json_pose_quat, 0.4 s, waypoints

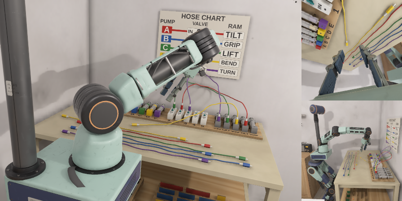R 576 -70 973, -19 47 -86, -73 -65 -20, 48. Camera -521 -281 1295, 92 24 -31, 28 -96 7
{"arm": {"position": [0.576, -0.070, 0.973], "rotation": [0.190, -0.891, 0.369, 0.184], "gripper": 0.048}}

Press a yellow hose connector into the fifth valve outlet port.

{"arm": {"position": [0.564, 0.025, 0.900], "rotation": [0.246, -0.769, 0.469, 0.357], "gripper": 0.051}}
